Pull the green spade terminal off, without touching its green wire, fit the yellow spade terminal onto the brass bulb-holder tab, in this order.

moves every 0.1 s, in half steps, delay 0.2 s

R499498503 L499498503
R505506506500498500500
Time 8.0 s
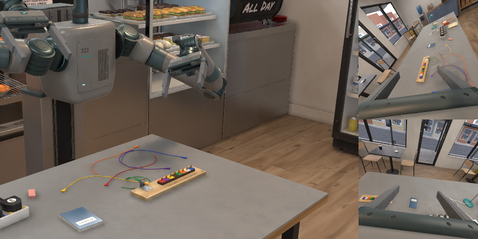C519 R416583611556553436427496432128e302586657 L508628706488542410412537529128e544654826

R514520511499496498500
R528542518500492496500
R540562525501488493489
R552580531502484490500
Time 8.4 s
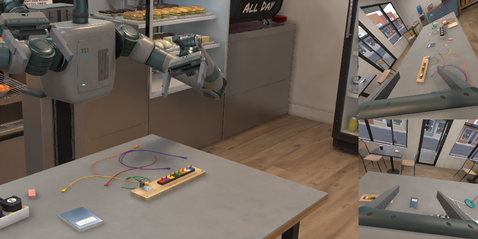C519 R417586612557553437428496431128e302586657 L508628706488542410412537529128e544654826

R559592532504484489485
R565600532506484489500
R568604528508486490485
R569606525509488491500
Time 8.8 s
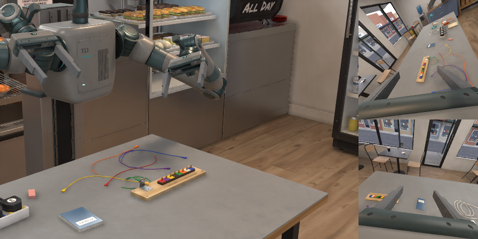C519 R426600616565550443434501425102e300588658 L508628706488542410412537529128e544654826

R568606524512490492485
R570604523515492493500
R569604521515496495485
R571602520514498498500
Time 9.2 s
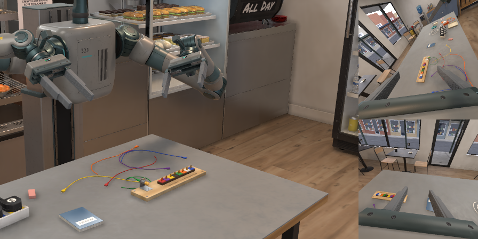C519 R438618620571550450439509421072e304592653 L508628706488542410412537529128e544654826

R572602522512502501485
R574598527508502503500
R572596533505504506490
R572594537502504508500
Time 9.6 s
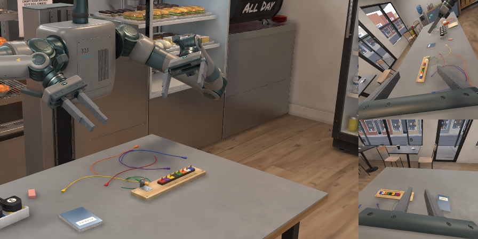C519 R450636623572553455440516422042e316601642 L508628706488542410412537529128e544654826

R572594542499506512500e626600444
R569594541493506514500
R568594537490504516500
R557584529488504517500
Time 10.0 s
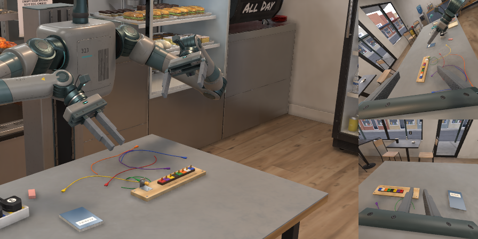C519 R463653629568557454437514423032e334617631 L508628706488542410412537529128e544654826

R543570517491504513500
R529550511492504510500
R520536504494502507500
R511522504
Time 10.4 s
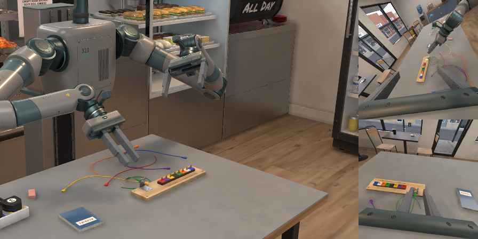C519 R473667633562560449435504424032e355632627 L509628706488542410412537529128e544654826

R505510502497500503500
hold
hold
hold
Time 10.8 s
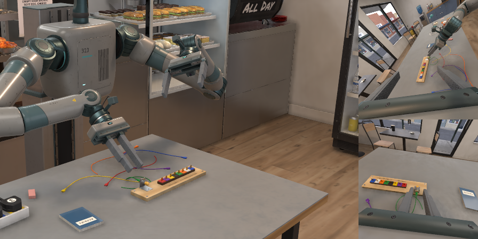C519 R475671633560560448434500425032e360636627 L508628706488542410412537529128e544654826

hold
hold
R499496503
R499494503
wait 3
R504506498500500500494
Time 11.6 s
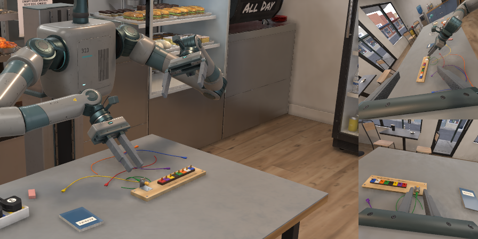C519 R475671633560560448434500425032e361636627 L509628706488542410412537529128e544654826

R511516495500500500488
R516526492
R518530492
R514528491
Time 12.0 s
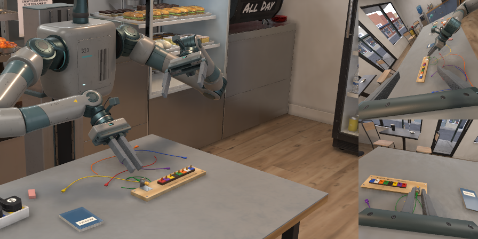C519 R476673633560560448434500425020e361637627 L508628706488542410412537529128e544654826

R511522495
R505514497
R502510499499500498497
hold
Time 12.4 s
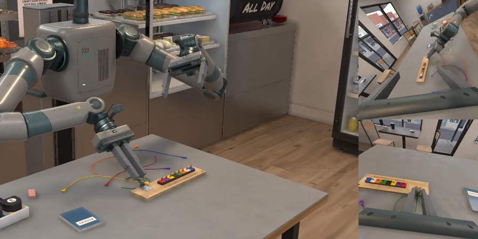C519 R478678631560561448434500425020e362639628 L509628706488542410412537529128e544654826

hold
hold
R501498502500500500494
hold
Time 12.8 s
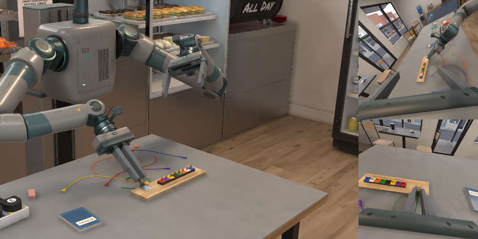C519 R478679631560560447434500425017e362640628 L508628706488542410412537529128e544654826

R501498502500500500489
hold
hold
hold
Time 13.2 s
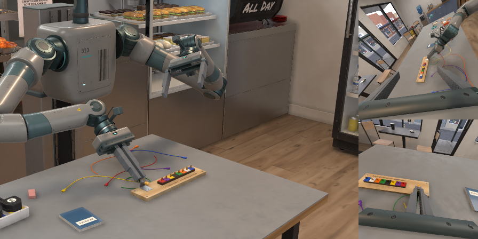C519 R479679631560560448434500425009e362640628 L508628706488542410412537529128e544654826

R494496505501500502500
R491498509503498501500
R490496511503490501500
R488496512501480502500
R488496512501482502500
R488498512501492502500
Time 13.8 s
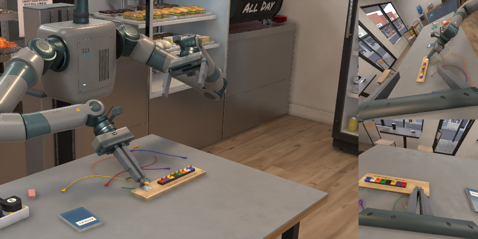C519 R479679631562560450437501423009e361640628 L509628706488542410412537529128e544654826

R487498510502518504500
R487498510502536504500
R488498512502536504500
R490498511502518504500
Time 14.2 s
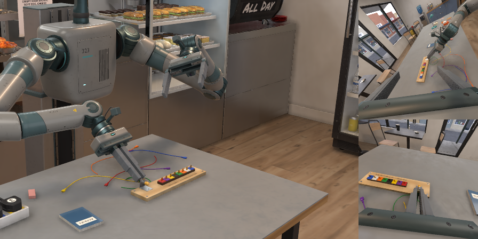C519 R479679631562560450437500422009e358638628 L509628706488542410412537529128e544654826

R490498511503486503500 L497496503
R488498512503462501500
R488498512503464501500
R487498510502482504500 L499498503
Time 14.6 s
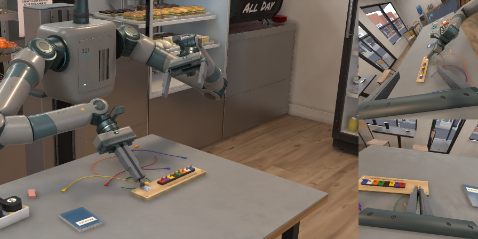C519 R478679631558560446432500427009e365642628 L508628706488542410412537529128e545654825

R487498510500516504500
R487498510500536504500 L499498503
R488498512502536504500
R490498511503518503500
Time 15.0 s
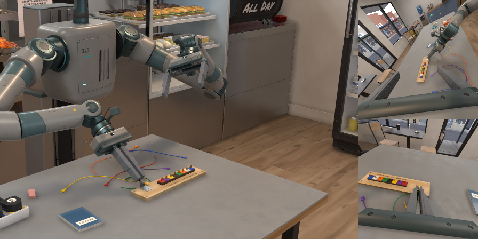C519 R478679631562560450437500422009e358638628 L509628706488542410412537529128e544654826

R490498511503486503500
R490498511503462501500
R488498512501464502500 L497498503
R487498510501482502500
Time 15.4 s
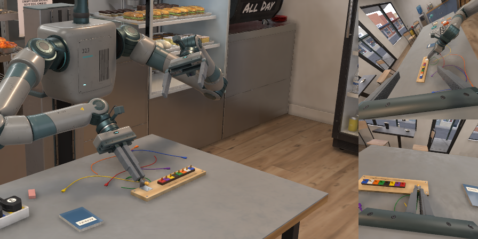C519 R478679631558560446432501427009e365642628 L509628706488542410412537529128e545653825

R487498510500516504500
R487498510500536504500
R490498511502536504500 L497498503
R490498511503516503500
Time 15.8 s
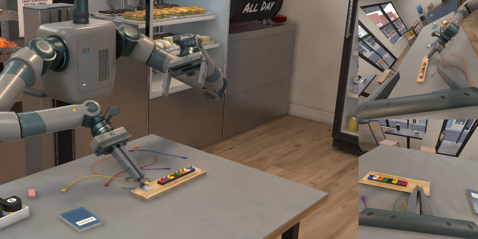C519 R478679631562560450437500423009e358638628 L509628706488542410412537529128e544654826

R492498510503484503500
R490498511503462501500
R488498512501464502500
R487498510501484502500 L499496503
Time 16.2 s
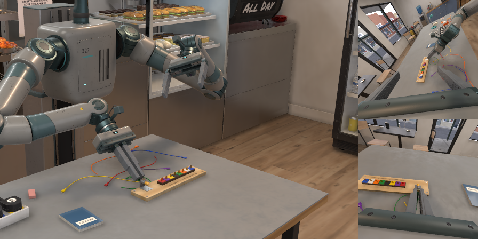C519 R478679632559560446432500426009e365642628 L508628706488542410412537529128e544654826

R489498510500516504500
R489498510502538504500
R490498511502536504500 L497498503
R490498511503516501500
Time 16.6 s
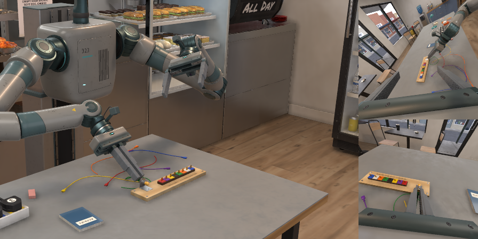C519 R478679632562560450437500423009e358638628 L509628706488542410412537529128e544654826

R492500510503484501500
R490498511503464501500
R487498510502476504500
R487498510500498504500 L501498502
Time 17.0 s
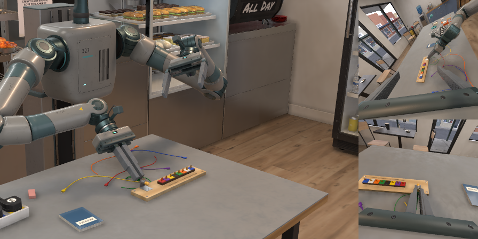C519 R477679632559560446432501427009e364643629 L508628706488542410412537529128e544654825

R489498510500512504500 L501498502
hold
R498498501 L498498501
hold
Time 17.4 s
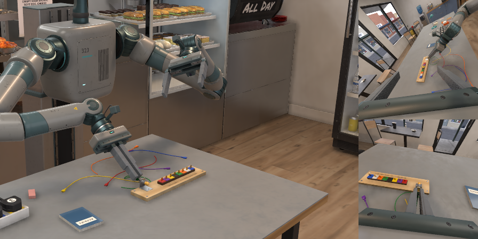C519 R476679633560561449435500424009e360640628 L509628706488542410412537529128e544654826

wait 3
R501498502
R502498504
hold
R501498502
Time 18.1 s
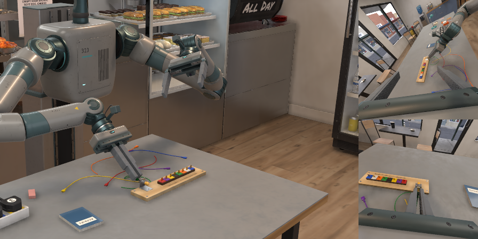C519 R476679633560561448434500424009e361640628 L509628706488542410412537529128e544654826

hold
hold
R493498508
R487498515
R479504527501500502500
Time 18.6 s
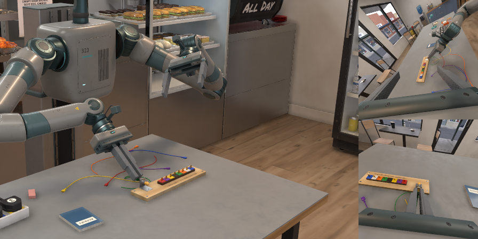C519 R476679633560561448434500424009e361640628 L509628706488542410412537529128e544654826

R477510535502500504500
R478516534503500503500
R485520529503500503500
R492518517
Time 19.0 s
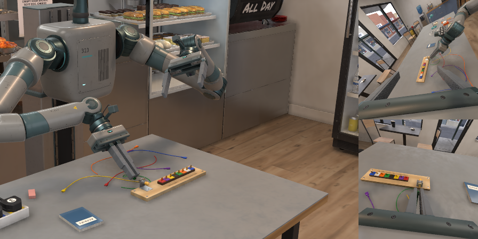C519 R473680637559562449435500424009e360641629 L508628706488542410412537529128e544654826

R498516510501500502500
R499512503501500502500
R499510503501500502513
hold
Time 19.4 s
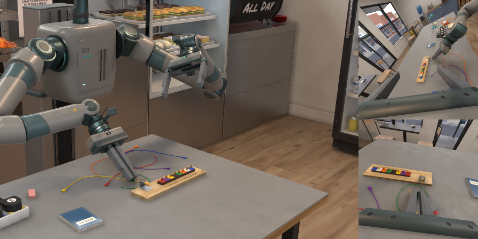C519 R472683640559563450434500424009e360643629 L509628706488542410412537529128e544654826

hold
hold
hold
hold
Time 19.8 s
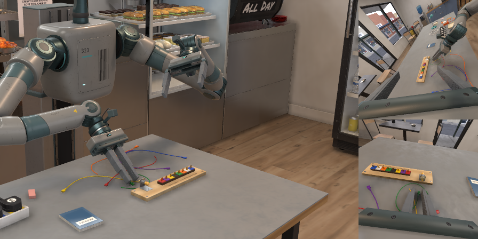C519 R472685640558564450434500424022e361643629 L509628706488542410412537529128e544654826

hold
hold
R498496501
hold
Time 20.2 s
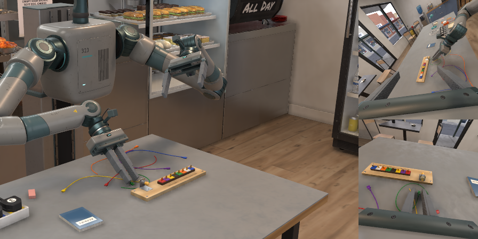C519 R472685640558564450434500424022e361643629 L509628706488542410412537529128e544654826

hold
hold
R500488500500508500500
R501476497501516502503
R504460489503528501500
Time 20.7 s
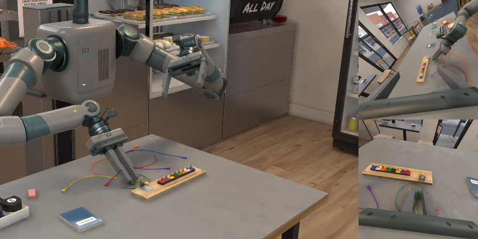C519 R472684640558564450434500425022e360643629 L508628706488542410412537529128e544654826

R502448481503538503500
R481446469503544503500
R453452460503546503500
R427466452503546503500
